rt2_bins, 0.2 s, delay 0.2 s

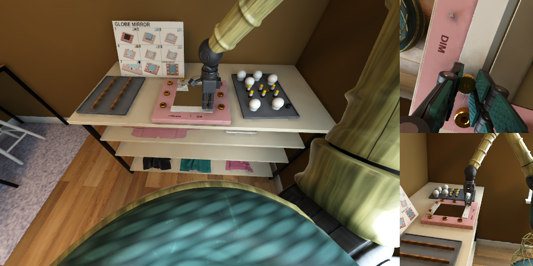R 606 -232 70, 1 1 -100, 94 -34 0, 20. Base. Head -19 52. Camera 121 -27 521, 58 -20 -79, -33 -94 0

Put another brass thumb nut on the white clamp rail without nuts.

0 128 128 126 128 128 45 255 128 128 128 128 128
